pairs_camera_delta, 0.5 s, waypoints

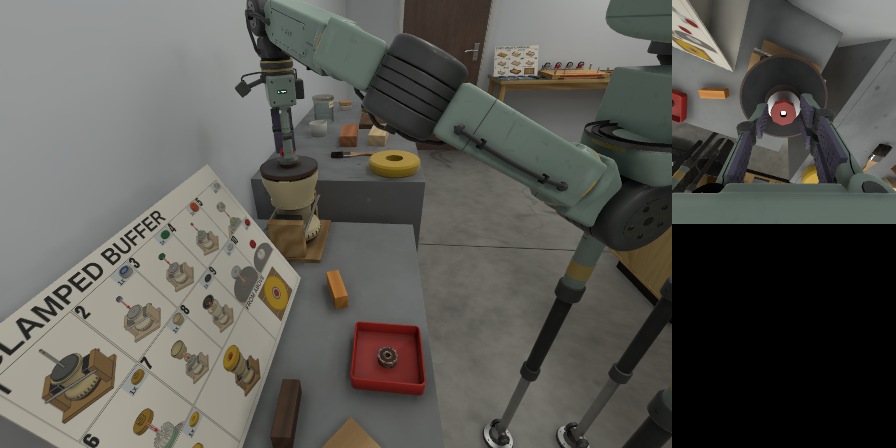R -109 -168 707, 4 86 52, -26 -49 83, 40. Camera 470, -4 -85 -52

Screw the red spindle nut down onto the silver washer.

position x=+1 y=+0 z=+0 rotation rx=-2.1 ry=-51.6 rz=-31.2
